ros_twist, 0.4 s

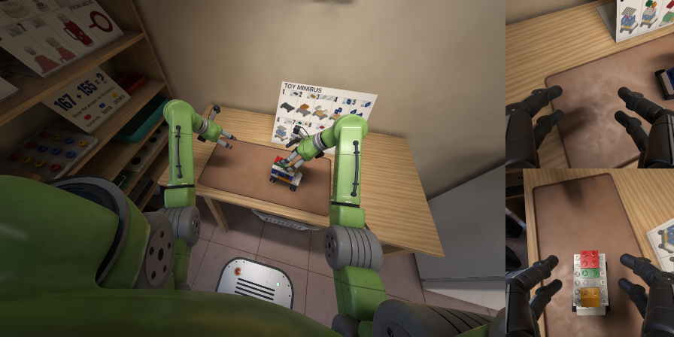R 545 -3 161, 12 56 -82, 98 -21 0, 80, tips 19 -48 147, 18 48 147, -18 48 146, -18 -48 147. L 569 273 173, 53 -22 -82, -39 -92 0, 72, tips 18 44 147, 18 -44 147, -18 -44 146, -18 44 147. Base. Head 15 56. Camera 102 20 697, 54 15 -83, 26 -96 0

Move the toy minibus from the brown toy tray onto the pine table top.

right_twist: {linear: {x: -0.002, y: 0.001, z: -0.067}, angular: {x: 0.00, y: 0.00, z: 0.00}}
right_gripper: {position: 0.080}
right_thumb: {thumb_x: 0.000, thumb_y: 0.000, thumb_z: 0.000}
right_index: {index_x: 0.000, index_y: 0.000, index_z: 0.000}
right_middle: {middle_x: 0.000, middle_y: 0.000, middle_z: 0.000}
right_ring: {ring_x: 0.000, ring_y: 0.000, ring_z: 0.000}
left_twist: {linear: {x: 0.000, y: 0.000, z: 0.000}, angular: {x: 0.00, y: 0.00, z: 0.00}}
left_gripper: {position: 0.072}
left_thumb: {thumb_x: 0.000, thumb_y: 0.000, thumb_z: 0.000}
left_index: {index_x: 0.000, index_y: 0.000, index_z: 0.000}
left_middle: {middle_x: 0.000, middle_y: 0.000, middle_z: 0.000}
left_ring: {ring_x: 0.000, ring_y: 0.000, ring_z: 0.000}
cmd_vel: {linear: {x: 0.000, y: 0.000}, angular: {z: 0.000}}
head: {pan: 0.00, tilt: 0.00}
